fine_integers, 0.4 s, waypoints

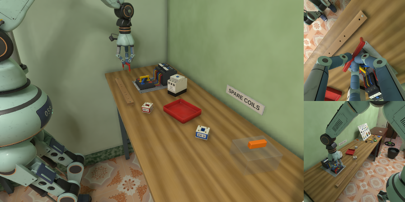R 443 240 138, -7 -2 -100, 91 41 -7, 4, tips 0 -14 146, 6 5 144, -5 5 144. Base. Camera 428 -759 462, 12 85 -51, 98 -17 -5
44344,24046,13817,-16836,-25993,861,368,0,-1418,14571,594,530,14394,-515,528,14446,0,0,0

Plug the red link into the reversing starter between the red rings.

52940,20948,13121,-12306,-28561,981,535,0,336,13539,-1193,-688,12994,1289,-786,12939,-2,0,0
